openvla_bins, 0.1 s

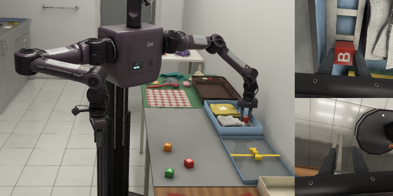R -204 181 1413, -4 93 37, -32 -36 88, 30. L 601 119 2109, -5 93 37, -100 -2 -7, 34. Base. Camera 1705, 4 -93 -37

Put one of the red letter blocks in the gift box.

128 128 128 128 128 128 69 128 129 129 128 128 128 65 128 128 128
